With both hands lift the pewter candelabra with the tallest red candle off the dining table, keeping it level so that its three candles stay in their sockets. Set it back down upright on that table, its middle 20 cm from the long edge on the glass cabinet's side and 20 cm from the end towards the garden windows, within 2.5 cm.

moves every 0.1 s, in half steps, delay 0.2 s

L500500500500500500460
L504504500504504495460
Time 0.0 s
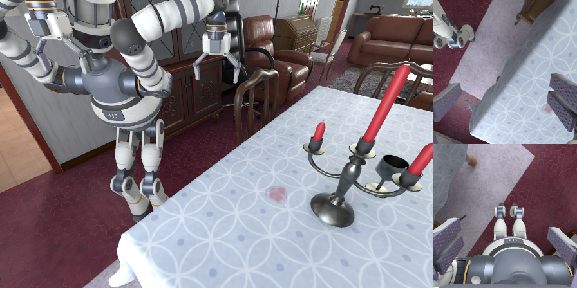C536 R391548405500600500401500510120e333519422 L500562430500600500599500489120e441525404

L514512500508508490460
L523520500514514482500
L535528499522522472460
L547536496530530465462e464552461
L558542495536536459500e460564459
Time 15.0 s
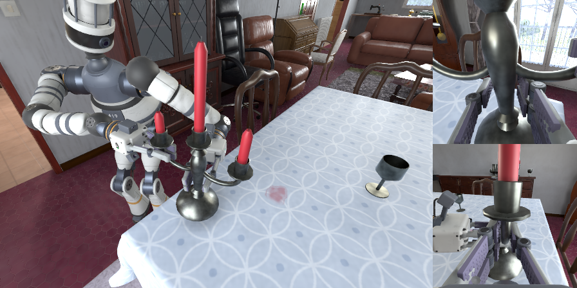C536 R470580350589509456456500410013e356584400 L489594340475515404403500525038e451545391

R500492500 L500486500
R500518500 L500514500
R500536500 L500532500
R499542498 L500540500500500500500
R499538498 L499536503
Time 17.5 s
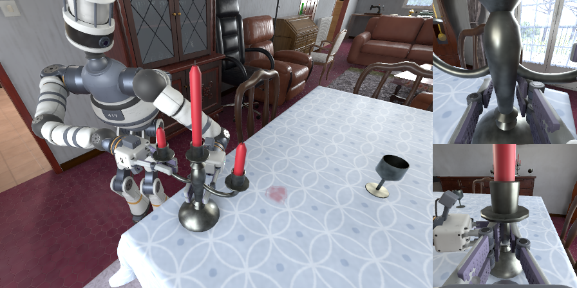C536 R470593351590507456456501410011e356594402 L489606339475512404403500525035e455553388

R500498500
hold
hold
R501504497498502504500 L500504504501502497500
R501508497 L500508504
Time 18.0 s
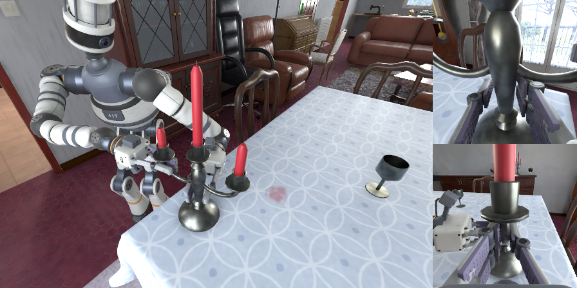C536 R470592351590508457457502410011e356593402 L489606339475513404403499525035e455552389

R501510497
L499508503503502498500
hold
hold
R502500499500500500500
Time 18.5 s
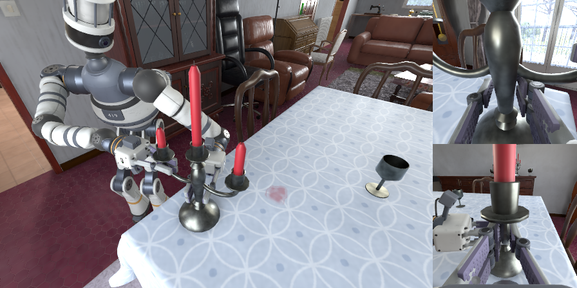C536 R470593351590507456456501410011e356594402 L489606339475512404403501525035e455553388

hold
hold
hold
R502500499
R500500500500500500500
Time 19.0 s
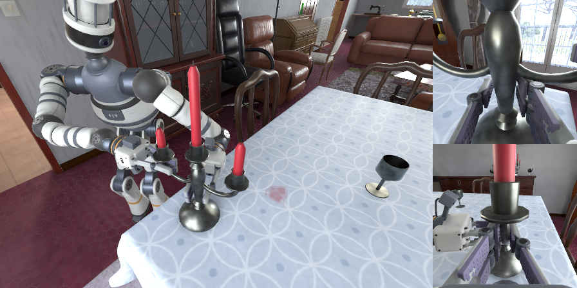C536 R470593351590507456456502410011e356595402 L489606339475513404403501525035e455553388

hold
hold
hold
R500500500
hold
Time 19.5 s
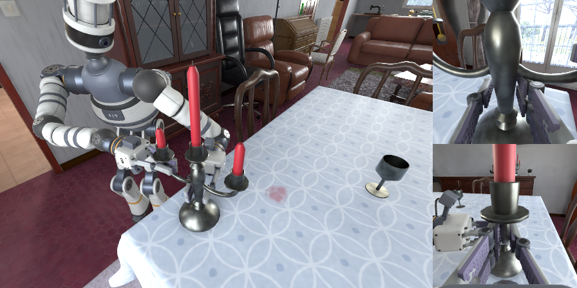C536 R470593351590507456456502410011e356595402 L489606339475513404403501526035e455553388

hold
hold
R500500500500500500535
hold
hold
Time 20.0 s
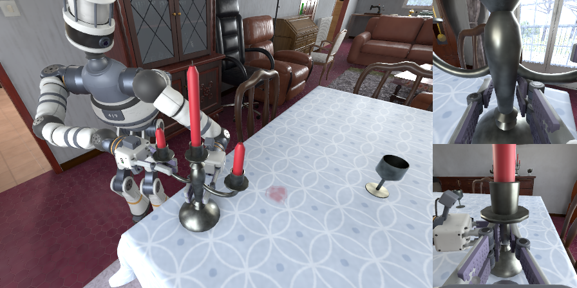C536 R470593351590506456456502410011e356596402 L489606339475513404403501526035e455553388

hold
hold
hold
hold
R494502501499500506500
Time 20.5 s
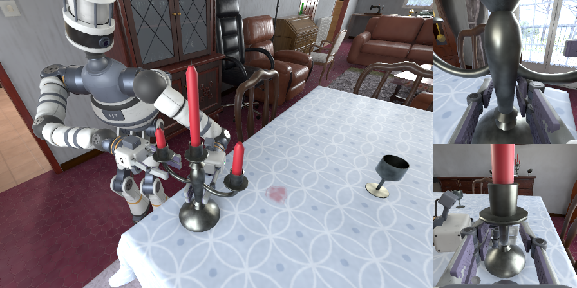C536 R470593351590506456456502410046e356596402 L489606340474512404403502526035e455553388

R483502506
R466498514
R453496522
R448496526 L510504496
R449496525 L521504492
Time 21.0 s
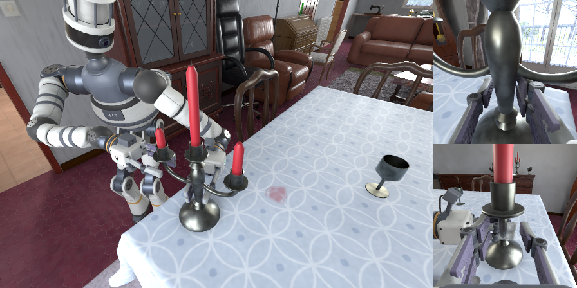C536 R465593353589508456456500410046e352597401 L489606340474512404404502526035e455553388

R456496520 L535504485504498502500
R466496517 L547504480
R480498510 L550504478503496501500
R493500504 L550504478
L547504480
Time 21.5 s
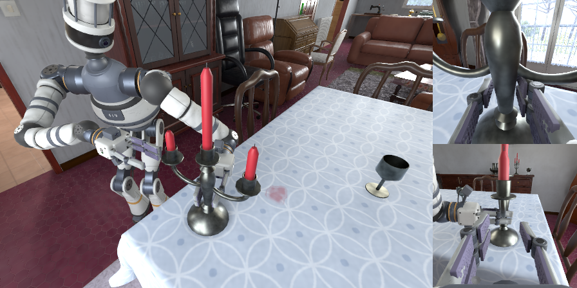C536 R453592359589508456456500410046e338602401 L497606336474513404404501526035e459555389

L543504482
L534502486503496501500
L526500489
L515500493
L506500499
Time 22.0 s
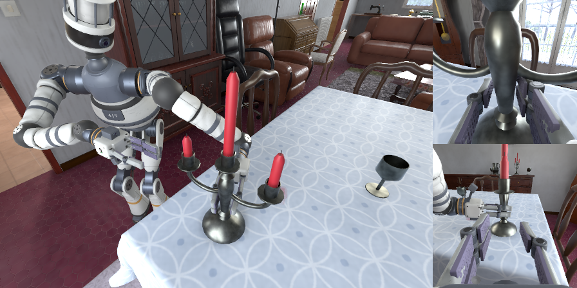C536 R453592359589508456456500410046e337603401 L507606331476513404403501525035e466558390

hold
hold
L500508500501500502524
L500512500
L502516499
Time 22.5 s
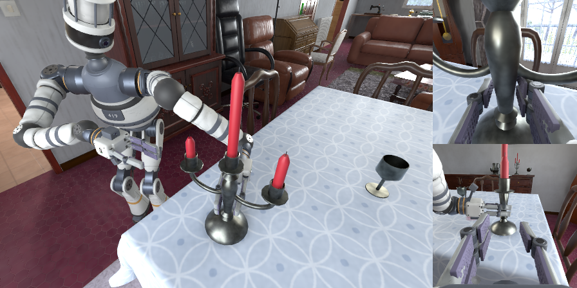C536 R453592359589508456456500410046e337603401 L508606331476513404403501524035e467559390

R501502497501500502500 L503518501
L505510511
L506504529
L511502545
L519498557e524490511
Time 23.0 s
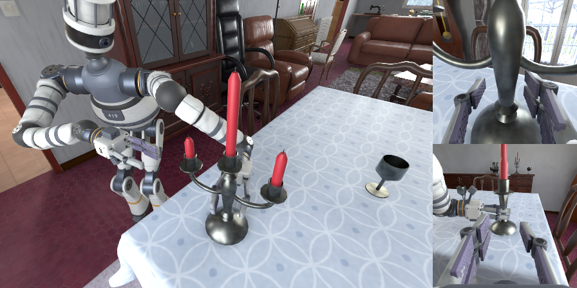C536 R453592359589509456456500410046e337602401 L509609332476513404403500524059e468561390

Re500498500 L527492563e541478524
L536488562e553470535
R500502500 L538488557e552472538
L532488548e544474536
L526490538e536482532
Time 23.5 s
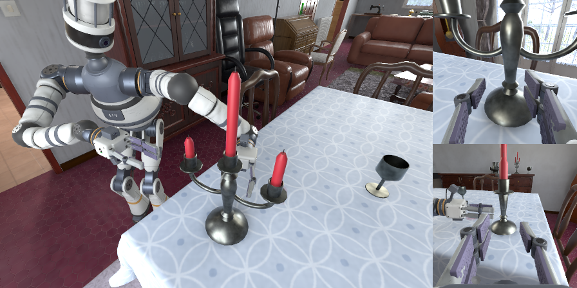C536 R453592359589509456456500410046e337602401 L516607348476514404403500524059e476557395

L521492529e530484529
L511496517e515488517
Le507494507
hold
hold
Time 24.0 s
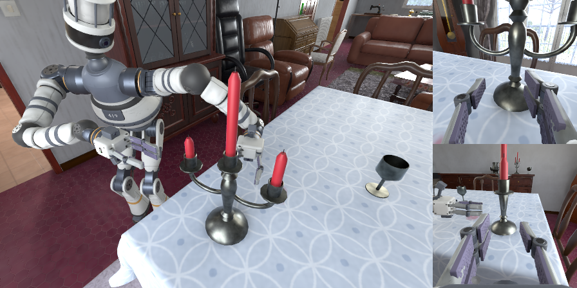C536 R453592359589509456456500410046e337602401 L521605356476514404403500524059e485552403

hold
hold
hold
hold
hold
